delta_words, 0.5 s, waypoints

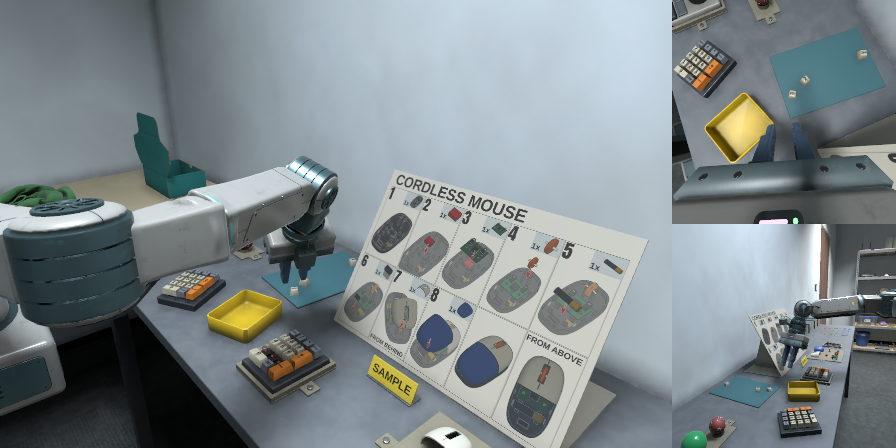R -79 412 769, -17 89 43, 93 1 36, 23. Camera 505, 0 38 93, 100 1 0

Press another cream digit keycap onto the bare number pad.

R left 9 down 41 away 84 cw 12
